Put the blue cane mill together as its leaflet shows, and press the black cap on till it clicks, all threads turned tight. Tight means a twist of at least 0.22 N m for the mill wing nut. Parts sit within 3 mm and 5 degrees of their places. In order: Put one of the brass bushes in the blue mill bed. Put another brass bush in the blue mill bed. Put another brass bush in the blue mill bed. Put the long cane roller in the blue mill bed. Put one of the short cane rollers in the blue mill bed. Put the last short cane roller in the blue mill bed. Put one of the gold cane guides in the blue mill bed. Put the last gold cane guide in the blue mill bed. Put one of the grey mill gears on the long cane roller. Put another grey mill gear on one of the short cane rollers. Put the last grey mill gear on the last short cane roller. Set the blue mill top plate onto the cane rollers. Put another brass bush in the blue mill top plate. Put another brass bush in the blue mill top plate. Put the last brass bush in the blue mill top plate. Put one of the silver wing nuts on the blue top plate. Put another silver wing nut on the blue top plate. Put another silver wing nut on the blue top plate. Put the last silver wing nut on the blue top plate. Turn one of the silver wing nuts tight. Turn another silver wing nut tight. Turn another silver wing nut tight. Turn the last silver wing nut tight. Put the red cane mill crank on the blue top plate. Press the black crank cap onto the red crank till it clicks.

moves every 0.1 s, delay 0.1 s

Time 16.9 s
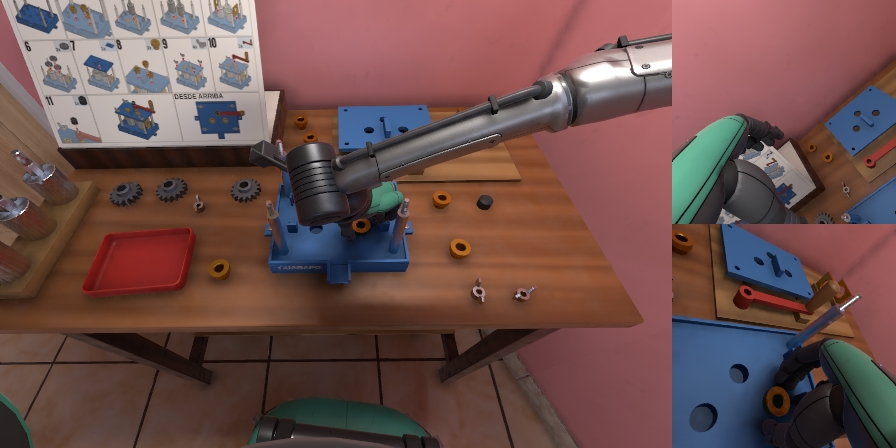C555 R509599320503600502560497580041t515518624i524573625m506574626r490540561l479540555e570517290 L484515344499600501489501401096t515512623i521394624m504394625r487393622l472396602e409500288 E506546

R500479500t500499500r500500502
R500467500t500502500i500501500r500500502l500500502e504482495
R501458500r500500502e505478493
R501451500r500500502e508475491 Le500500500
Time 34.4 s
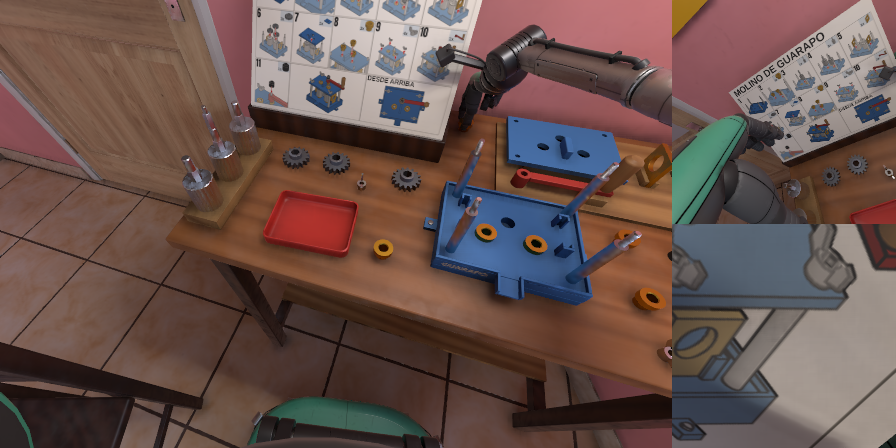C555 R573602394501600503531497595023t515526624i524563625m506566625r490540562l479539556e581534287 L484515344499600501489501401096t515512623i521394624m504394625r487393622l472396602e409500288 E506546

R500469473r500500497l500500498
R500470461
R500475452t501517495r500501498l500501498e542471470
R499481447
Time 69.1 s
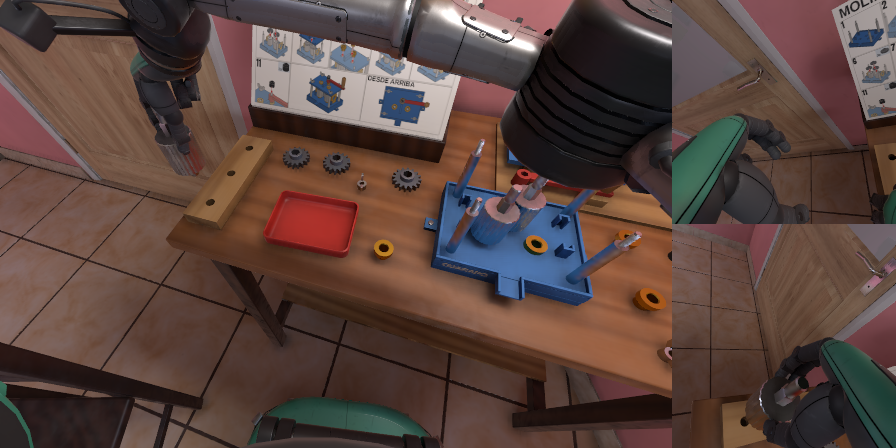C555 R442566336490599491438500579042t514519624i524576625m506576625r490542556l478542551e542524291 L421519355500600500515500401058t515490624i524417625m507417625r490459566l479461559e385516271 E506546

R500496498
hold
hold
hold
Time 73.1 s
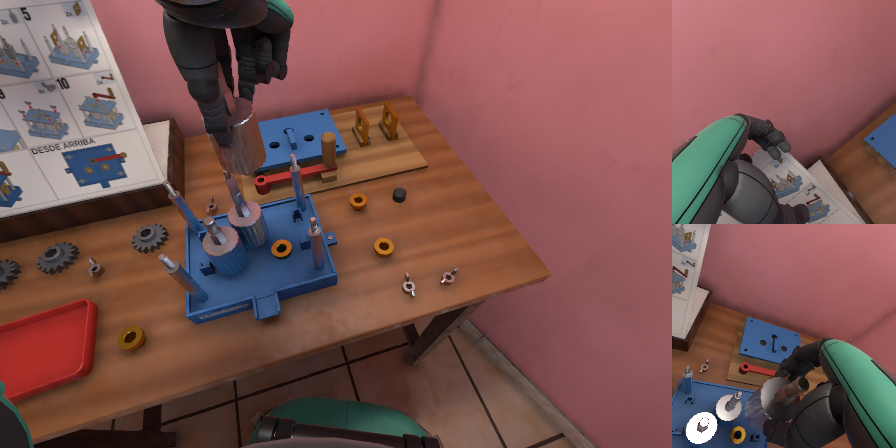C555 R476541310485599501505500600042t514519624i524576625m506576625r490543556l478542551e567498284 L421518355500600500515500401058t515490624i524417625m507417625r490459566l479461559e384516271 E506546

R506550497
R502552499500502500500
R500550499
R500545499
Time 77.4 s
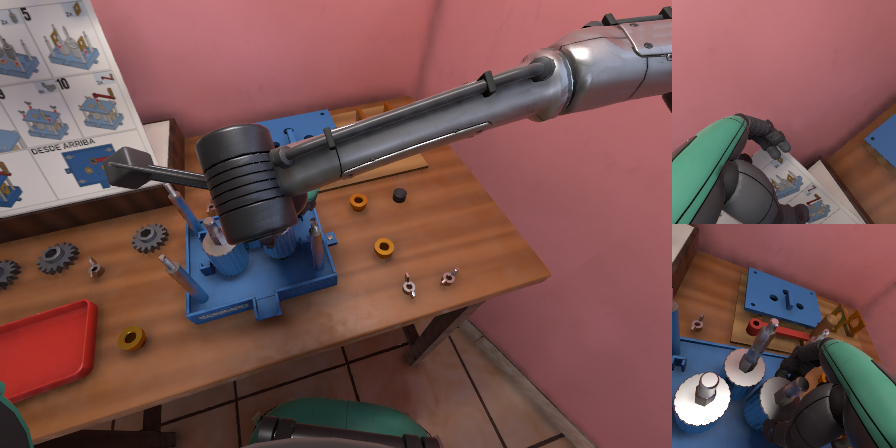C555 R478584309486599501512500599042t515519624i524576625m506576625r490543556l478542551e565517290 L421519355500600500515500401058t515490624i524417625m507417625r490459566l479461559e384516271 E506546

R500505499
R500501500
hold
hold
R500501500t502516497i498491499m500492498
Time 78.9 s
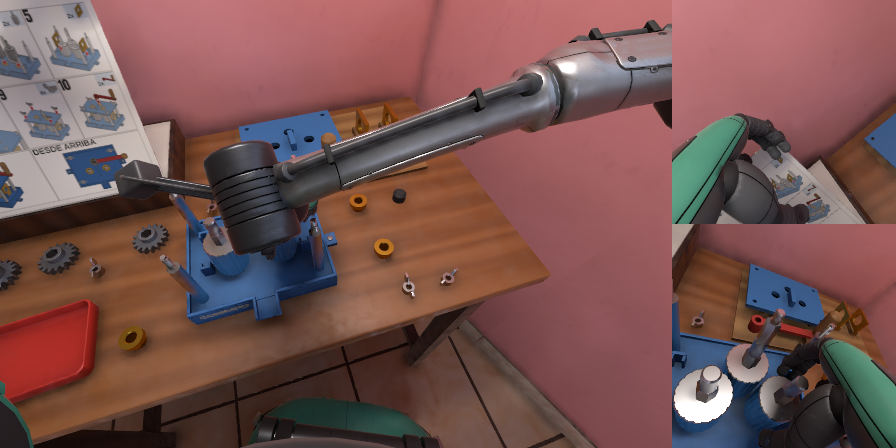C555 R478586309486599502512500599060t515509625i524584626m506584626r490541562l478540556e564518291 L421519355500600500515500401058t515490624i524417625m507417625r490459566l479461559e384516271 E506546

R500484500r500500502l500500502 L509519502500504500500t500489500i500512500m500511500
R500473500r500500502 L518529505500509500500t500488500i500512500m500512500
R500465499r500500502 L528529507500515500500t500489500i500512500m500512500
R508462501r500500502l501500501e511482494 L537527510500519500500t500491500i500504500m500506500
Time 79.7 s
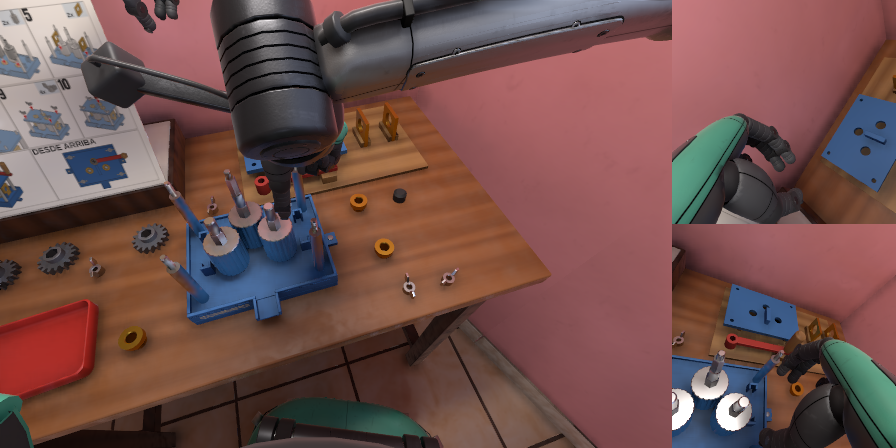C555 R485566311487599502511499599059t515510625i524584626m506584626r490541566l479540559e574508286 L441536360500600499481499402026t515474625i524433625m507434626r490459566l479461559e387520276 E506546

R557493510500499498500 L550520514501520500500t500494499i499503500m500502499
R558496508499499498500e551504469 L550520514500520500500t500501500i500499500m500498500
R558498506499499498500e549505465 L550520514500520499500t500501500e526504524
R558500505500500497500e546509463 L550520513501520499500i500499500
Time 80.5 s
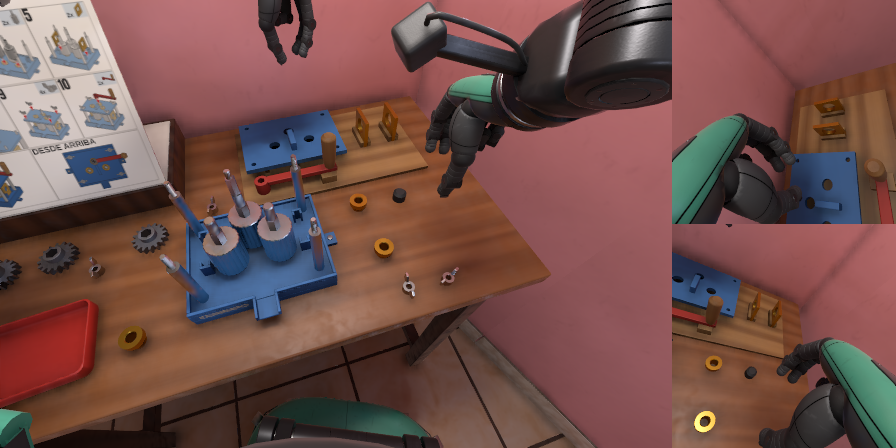C555 R535563316492600501510499600059t515510625i524584626m506584626r490541566l478539560e614514259 L484554372499600500428499430022t515472624i524435625m506434625r490459566l479461559e409525295 E506546

R558503496500500498500 L547527513500520499500
R557503494500500498500 L545529512500520499500
R557503493500499498500 L542532511501520500500
R557504491500499498500 L536536510501518500500
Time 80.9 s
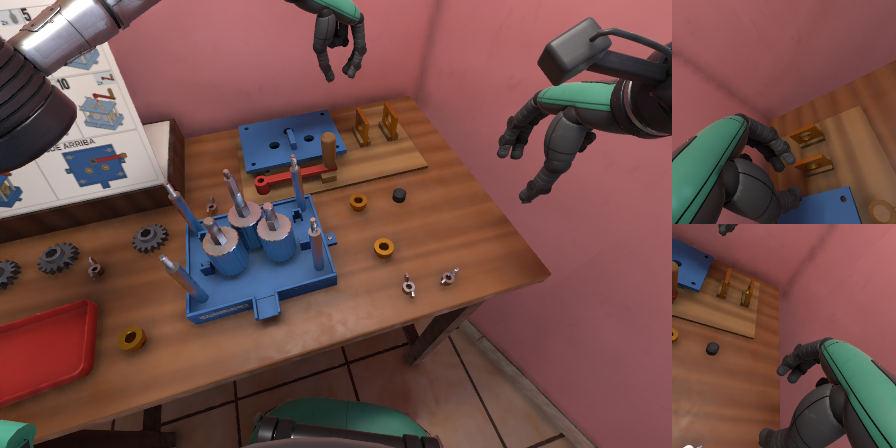C555 R559564314495600501509500600059t515510625i524584626m506584626r490541566l478539560e625522237 L503566377500600499412499453022t515472624i524435625m506434625r490459566l479461559e428531303 E506546

R557505489500500497500 L529539508501516500500
R555505488500500497500 L520539506501511499500
R551504488 L511534503
R544503488500500498500e496513463 L503524502501501500500
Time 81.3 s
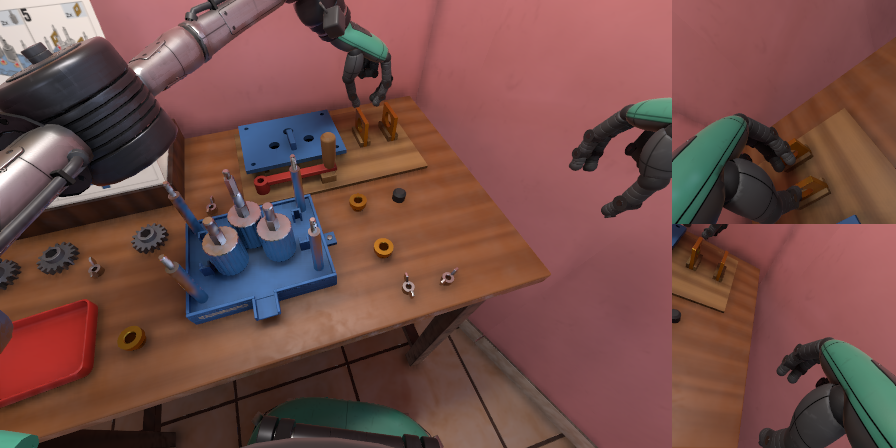C555 R582566309498600501508500600059t515510625i524584626m506584626r490541566l478539560e628528216 L514581381500600500404500472022t515472624i523435625m506434625r490459566l479461559e448536304 E506546

R535502489500499498500e496512473 L500511501e502502500
R523501492
R511499497500500499500
R503501498
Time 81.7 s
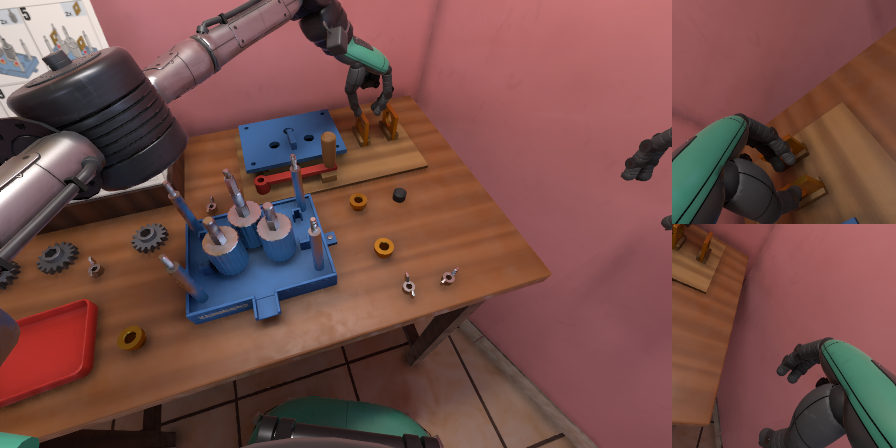C555 R595567306499600501507499600059t515510625i524584626m506584626r490541566l478539560e626533203 L514585381500600500404500472022t515472624i523435625m506434625r490459566l479461559e450538304 E506546

hold
hold
hold
L498506500500501500500
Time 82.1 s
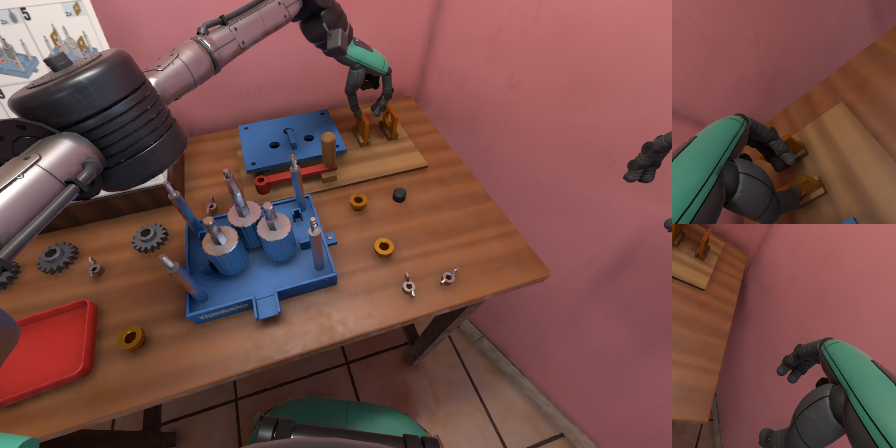C555 R595567305500600500508500600059t515510625i524584626m506584626r490541566l478539560e626533203 L514586381500600500404500472022t515472624i523435625m506434625r490459566l479461559e450538304 E506546

L497512501500502500500
L497515501
L499512500500501500500
L499507500
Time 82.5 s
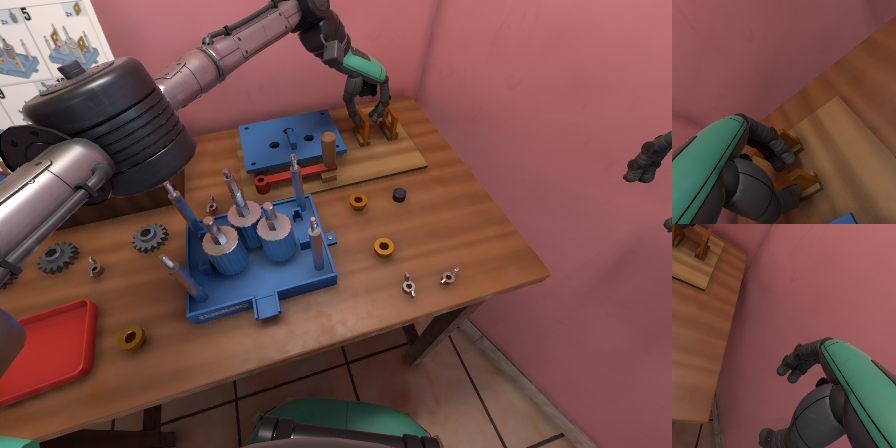C555 R595567305500600500508500600059t515510625i524584626m506584626r490541566l478539560e626533203 L514589381500600500404500473022t515472624i523435625m506434625r490459566l479461559e452539304 E506546

hold
hold
Lt500498500i500502500m500502500
R500500500 Lt500495500i500505500m500505500
L500500500
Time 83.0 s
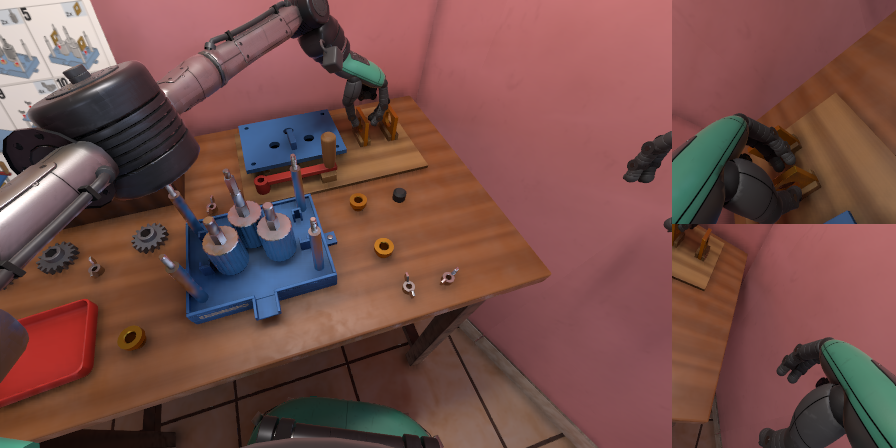C555 R595567305500600500508500600059t515510625i524584626m506584626r490541566l478539560e626533203 L513591381500600500403500474021t515471624i523435625m506435625r490459566l479461559e452540304 E506546

Lt500496500i500505500m500505500
Lt500496500i500505500m500505500
Li500505500m500505500
Lt500496500i500505500m500505500
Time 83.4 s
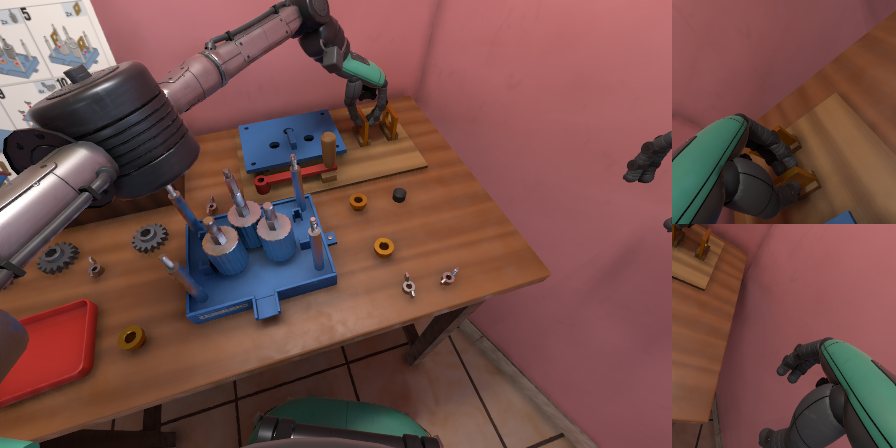C555 R595567305500600500508500600059t515510625i524584626m506584626r490541566l478539560e626533203 L513591381500600500403500474010t515466624i524441626m506441625r490459566l479461559e452540304 E506546

Lt500498500i500506500m500505500
Lt500497499i500502499m500501499
Lt501490497i499504498m500503498r500500499l500500499
Lt502483494i498506497m500505497r500500497l500500497
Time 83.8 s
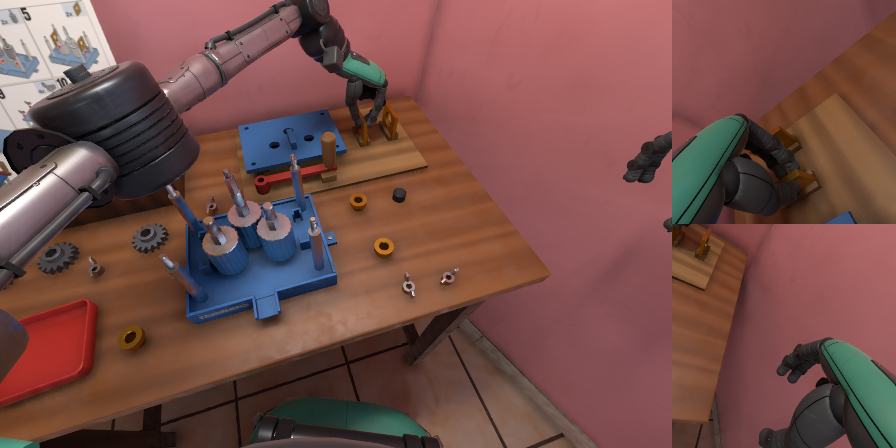C555 R595567305500600500508500600059t515510625i524584626m506584626r490541566l478539560e626533203 L513591381500600500403500474005t515465625i524445626m506445626r490459566l479461559e452540304 E506546

Lt502483494i498508497m499507497
Lt502483494i498509497m499508496r500500497l501500497
Lr500500497
Ll501499498
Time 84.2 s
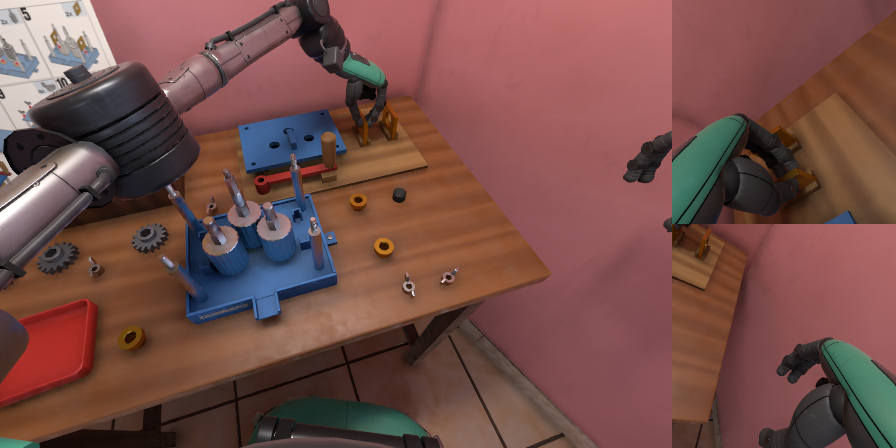C555 R595567305500600500508500600059t515510625i524584626m506584626r490541566l478539560e626533203 L513591381500600500403500474003t515463624i524445626m506445625r490459562l479461556e452540303 E506546

Li498509496r500500497l500500498
hold
L500498500r500499497l500500498
L500491500
L500483499500499500500
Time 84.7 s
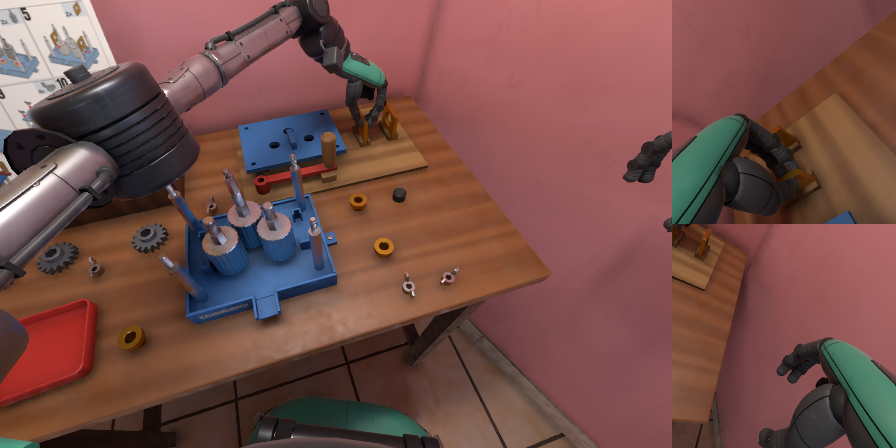C555 R595567305500600500508500600059t515510625i524584626m506584626r490541566l478539560e626533203 L513591381500600500403500474003t515463624i524445625m506445625r490459558l479460553e452540303 E506546

L500475497500495501500r500499498l500499499
L500472495499491502500
L501474492499487502500
L502480489498483503500
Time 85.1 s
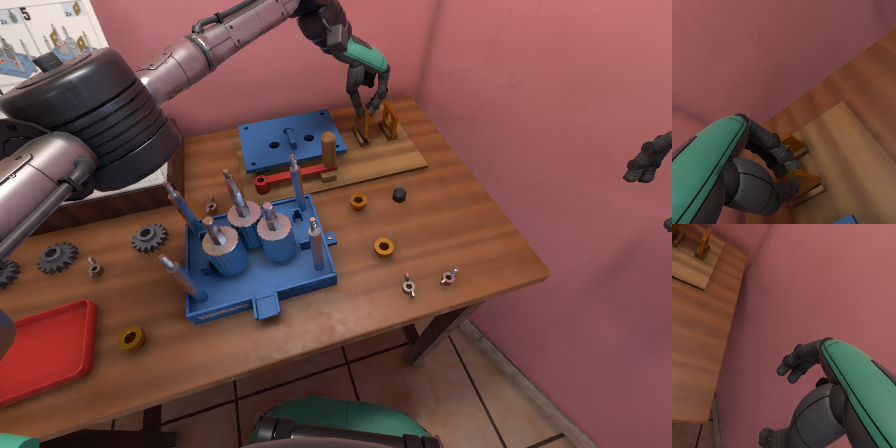C555 R595567305500600500508500600059t515510625i524584626m506584626r490541566l478539560e626533203 L513583380498600500405498468003t515463624i523445625m506445625r490458556l478459551e447537304 E506546

L502483487498482503500
L502485486498481502500e481486500
L502487486498481502500
L502487486497481503500
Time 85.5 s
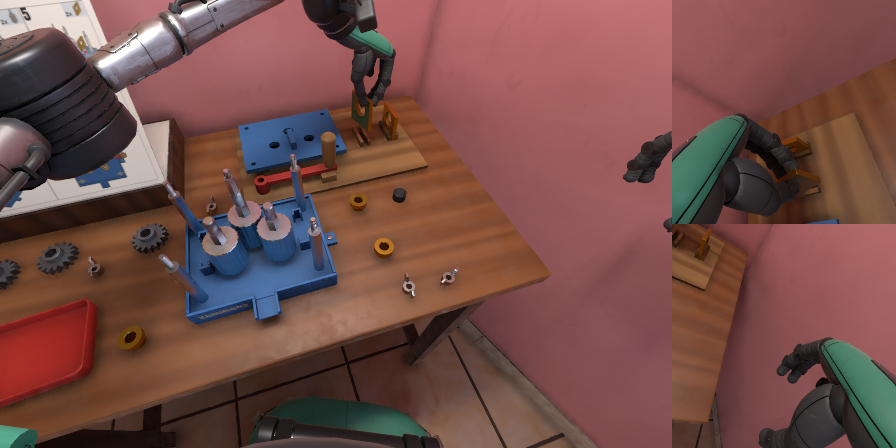C555 R595567305500600500508500600059t515510625i524584626m506584626r490541566l478539560e626533203 L514576375495600497416494446003t515463624i523445625m506445625r490458556l478459551e438533304 E506546

L502488486496481503500
L502488486497481503500
L502489486497482502500
L502489485497482502500
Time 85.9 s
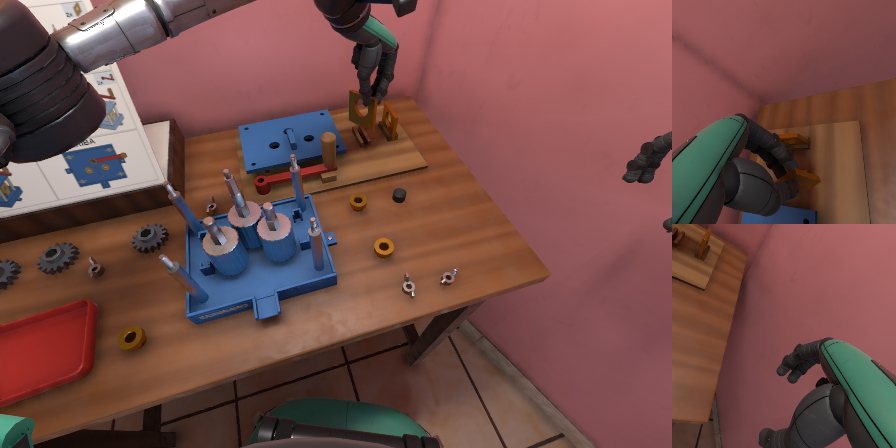C555 R595567305500600500508500600059t515510625i524584626m506584626r490541566l478539560e626533203 L515572369494599491434489425003t515463624i523445625m506445625r490458556l478459551e435528304 E506546

L501489485496481502500
L501489486496481502500
L501489486496481501500e502487499
L502489486496482501500
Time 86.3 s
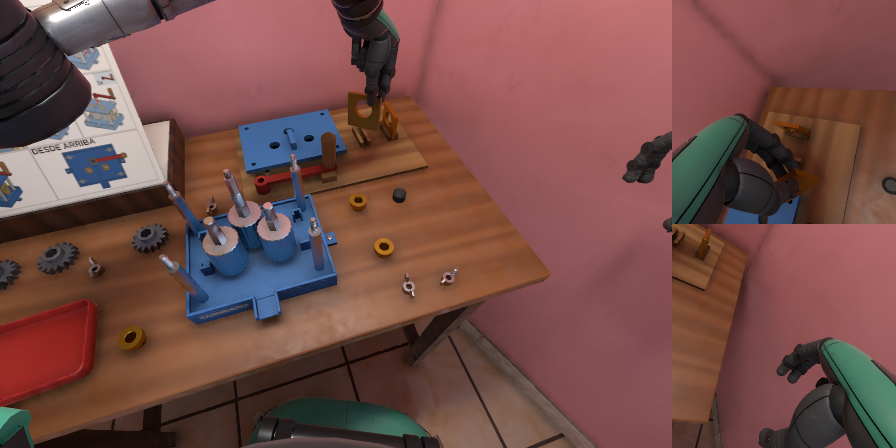C555 R595567305500600500508500600059t515510625i524584626m506584626r490541566l478539560e626533203 L515568364495599486453485413003t515463624i523445625m506445625r490458556l478459551e435524304 E506546

L501487487496482501500
L501487488496482501500
L500484491497484501500
L501483492498487501500
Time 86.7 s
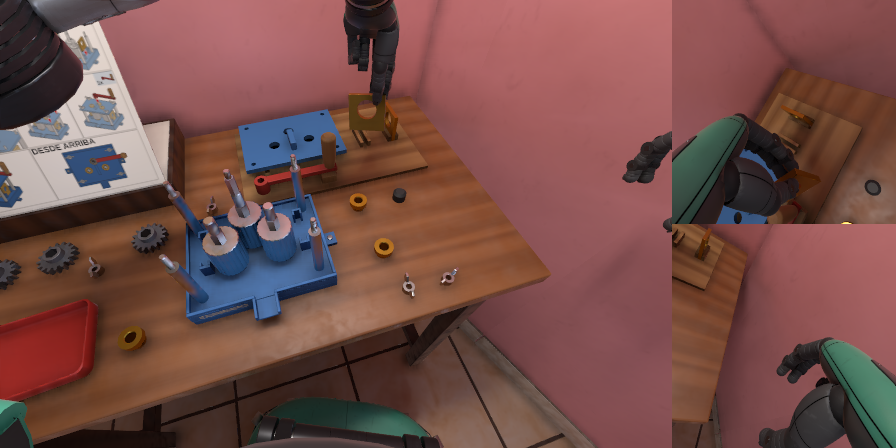C555 R595567305500600500508500600059t515510625i524584626m506584626r490541566l478539560e626533203 L516563358499598479481479404003t515463624i523445625m506445625r490458556l478459551e436520304 E506546

L501487495498492500500
L500495498499497500500
hold
hold
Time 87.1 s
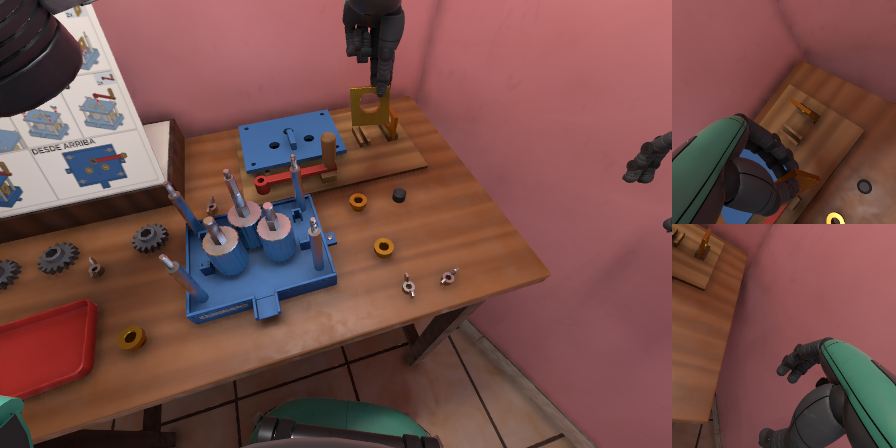C555 R595567305500600500508500600059t515510625i524584626m506584626r490541566l478539560e626533203 L516559356502597477493477403003t515463624i523445625m506445625r490458556l478459551e438517303 E506546

hold
hold
B500500503
B498501512
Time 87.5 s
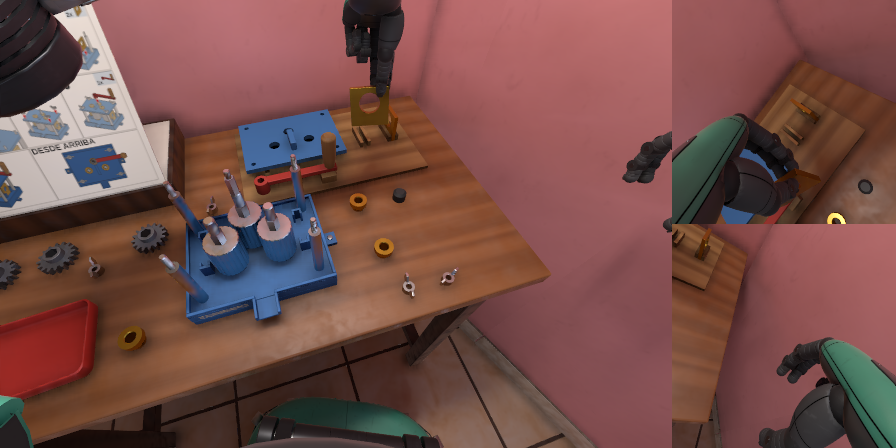C555 R595567305500600500508500600059t515510625i524584626m506584626r490541566l478539560e626533203 L516559356501597477493477403003t515463624i523445625m506445625r490458556l478459551e438517303 E506546

B497502525
L499498499 B495504539
B494504551
B492505562
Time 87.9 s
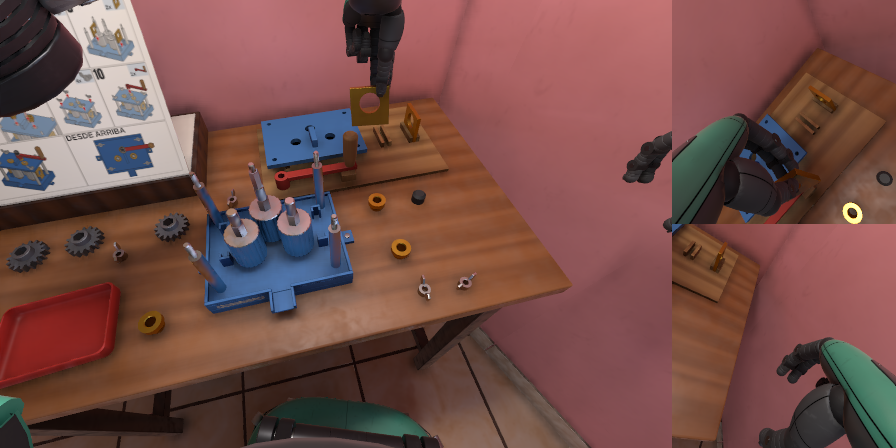C555 R595567305500600500508500600059t515510625i524584626m506584626r490541566l478539560e626533203 L516559356501597477493477403003t515463624i523445625m506445625r490458556l478459551e438517303 E506546

B491505571
B490506576
B490506579
B490507580
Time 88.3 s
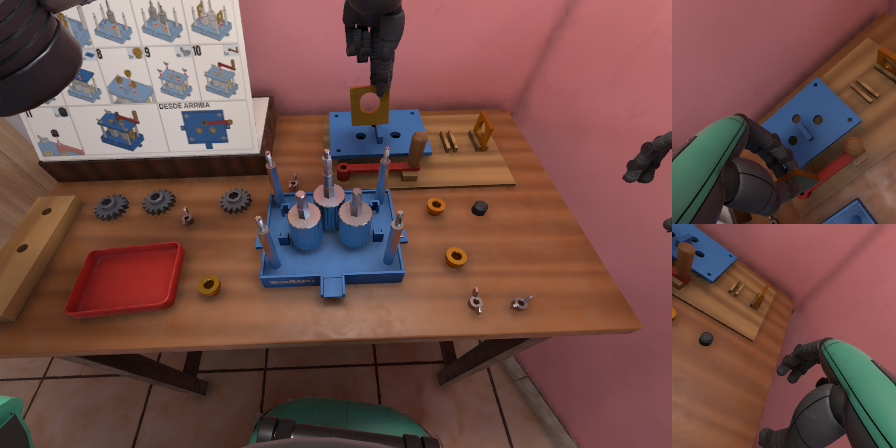C555 R595567305500600500508500600059t515510625i524584626m506584626r490541566l478539560e626533203 L516559356501597477493477403003t515463624i523445625m506445625r490458556l478459551e438517303 E506546

B490507578
B491506573
B492505565
B493504556
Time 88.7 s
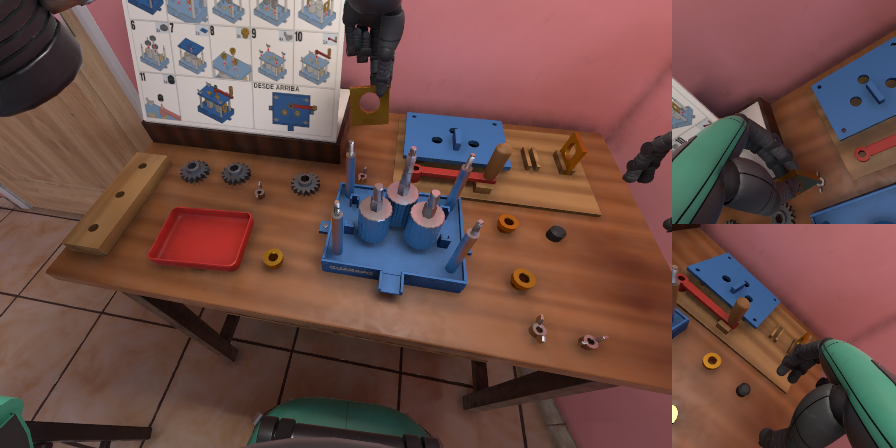C555 R595567305500600500508500600059t515510625i524584626m506584626r490541566l478539560e627533200 L516559356502597477493477403003t515463624i523445625m506445625r490458556l478459551e441517305 E506546

B494504544
B496503531
B498502516
hold
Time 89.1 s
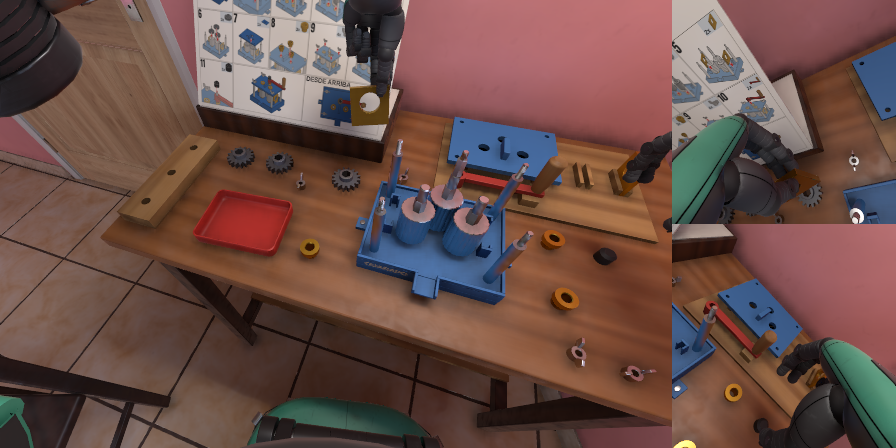C555 R595567305500600500508500600059t515510625i524584626m506584626r490541566l478539560e626533203 L516559356502597477493477403003t515463624i523445625m506445625r490458556l478459551e439517304 E506546

hold
hold
hold
hold
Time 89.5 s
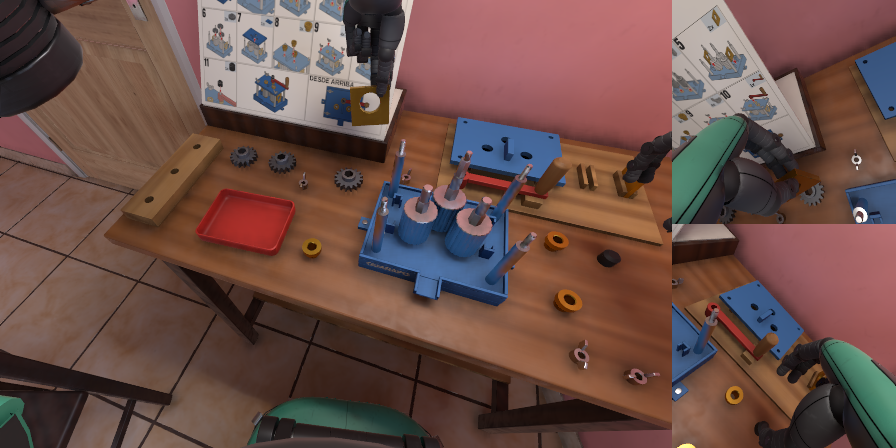C555 R595567305500600500508500600059t515510625i524584626m506584626r490541566l478539560e626533203 L516559356501597477493477403003t515463624i523445625m506445625r490458556l478459551e438517303 E506546

L500492496499494500500
L501487493498488500500
L502486489497483500500
L501490488496482500500
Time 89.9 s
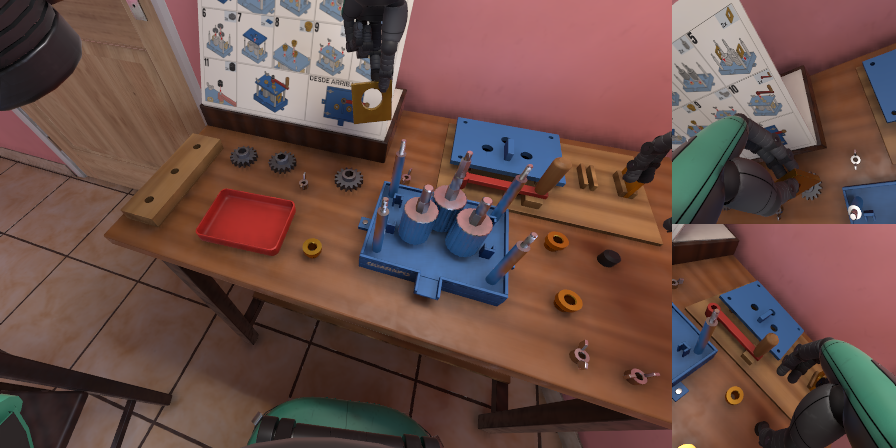C555 R595567305500600500508500600059t515510625i524584626m506584626r490541566l478539560e626533203 L516556354504597475504475403003t515463624i523445625m506445625r490458556l478459551e439516303 E506546

L501492487496481499500
L500494487496481499500
L501495486496481499500
L501496485497481499500
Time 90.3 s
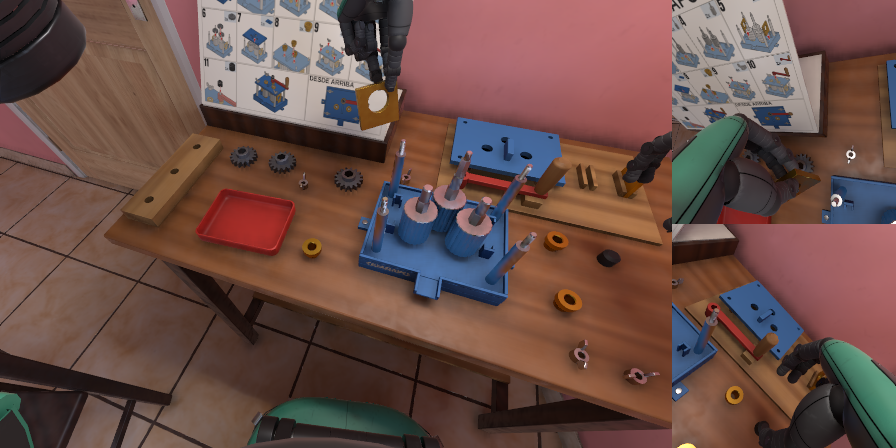C555 R595567305500600500508500600059t515510625i524584626m506584626r490541566l478539560e626533203 L517553349513595473529470409003t515463624i523445625m506445625r490458556l478459551e441514303 E506546

L502497485497481498500e501497499
L501498485497481498500e500497499
L501499485496481498500e500498499
L501500484496482498500e501499500
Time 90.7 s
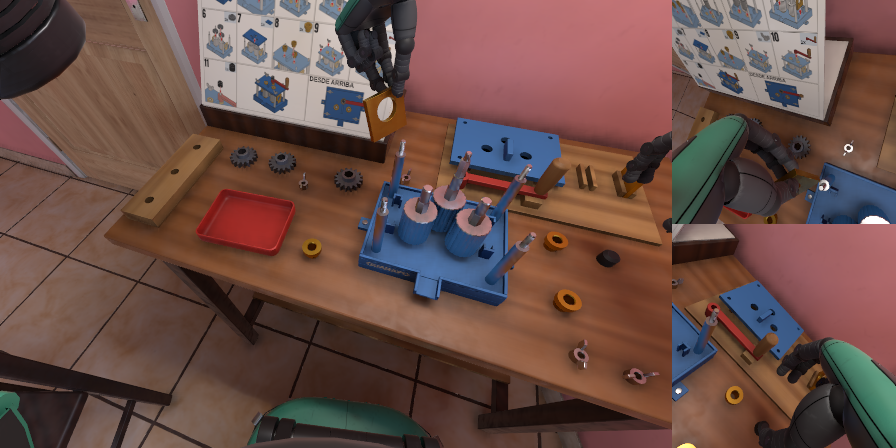C555 R595567305500600500508500600059t515510625i524584626m506584626r490541566l478539560e626533203 L518552343522594474549466419003t515463624i523445625m506445625r490458556l478459551e442514303 E506546

L501500485497482498500e500495499
L501501485497481498500e499492498
L501501485498481497500e497493498
L501503485498481497500e497493498
